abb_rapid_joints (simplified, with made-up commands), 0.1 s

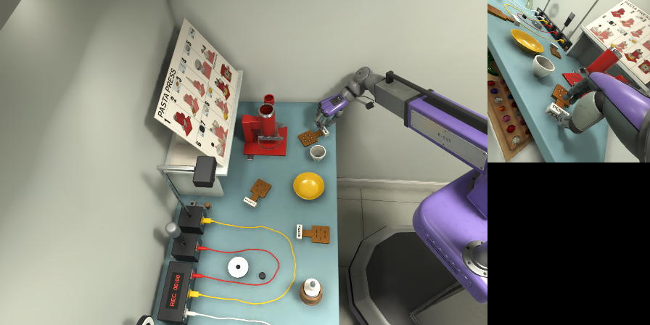R joints 3 70 135 55 -77 -105, 629 129 826, 3 28 -96, 9 96 28, 28, tips 15 26 122, 24 69 123, 6 69 123, -9 31 78, -19 32 71. Torso joints 695. Base. Camera -31 706 1992, 50 -16 -85, -48 -87 -12
MoveAbsJ [3.5,70.3,134.5,55.2,-76.8,-105.3], v10, fine, tool0;
g_MoveTo 27.7;
Set_thumb [15.1,26.2,122.1];
Set_index [24.0,68.5,122.9];
Set_middle [6.2,69.1,122.6];
Set_ring [-8.8,31.5,78.4];
Set_little [-18.5,32.0,70.6];
Set_torso [695.3];
Set_base [0.0,0.0,0.0];

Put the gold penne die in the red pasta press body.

MoveAbsJ [3.2,69.8,137.0,54.8,-76.4,-105.2], v100, fine, tool0;
g_MoveTo 27.8;
Set_thumb [15.4,25.5,122.0];
Set_index [24.0,68.4,122.5];
Set_middle [6.1,69.0,122.6];
Set_ring [-8.8,31.4,78.0];
Set_little [-18.2,32.2,71.1];
Set_base [0.1,0.1,0.0];
